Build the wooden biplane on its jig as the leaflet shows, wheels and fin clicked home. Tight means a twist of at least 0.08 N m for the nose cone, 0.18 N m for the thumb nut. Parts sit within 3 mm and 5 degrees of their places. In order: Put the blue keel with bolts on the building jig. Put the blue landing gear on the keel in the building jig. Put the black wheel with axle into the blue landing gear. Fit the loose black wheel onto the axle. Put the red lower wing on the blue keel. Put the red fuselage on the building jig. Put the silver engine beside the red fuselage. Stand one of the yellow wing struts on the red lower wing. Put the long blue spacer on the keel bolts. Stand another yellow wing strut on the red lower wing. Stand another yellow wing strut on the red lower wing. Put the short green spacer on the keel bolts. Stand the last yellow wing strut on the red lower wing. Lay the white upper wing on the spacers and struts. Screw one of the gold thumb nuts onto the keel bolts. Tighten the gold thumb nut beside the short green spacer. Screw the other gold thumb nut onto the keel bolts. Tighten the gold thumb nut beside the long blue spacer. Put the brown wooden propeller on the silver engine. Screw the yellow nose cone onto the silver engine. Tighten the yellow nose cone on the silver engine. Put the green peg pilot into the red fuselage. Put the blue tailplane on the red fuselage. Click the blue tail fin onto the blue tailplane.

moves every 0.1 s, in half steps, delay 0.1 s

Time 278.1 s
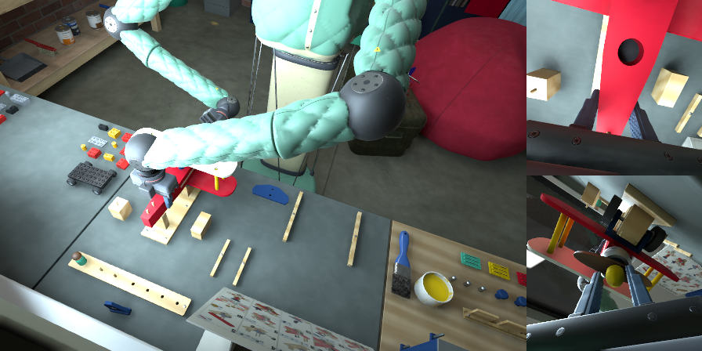C552 R462686432466500406560577478035e379639539 L440688374500600500594500465040e554578361

R502496499538500608500e491492474
R503498501538500608500
R502496499538500608500e491490474
R503498503540500607500
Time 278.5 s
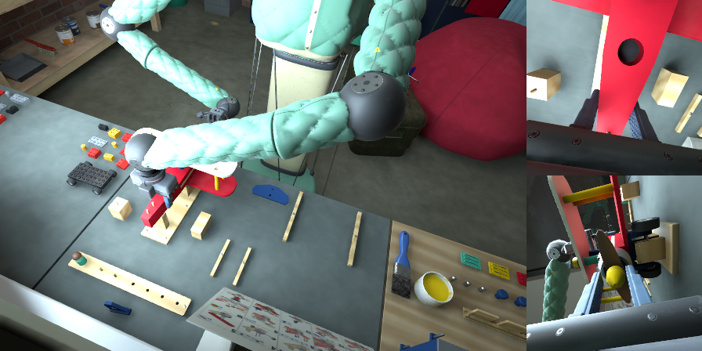C552 R462686432466500406489599504035e377638535 L440688374500600500594500465040e554578361

R503496501538500608500e492488473
R503498501538500608500
R502496499537500606500e492490473
R503498501540500607500
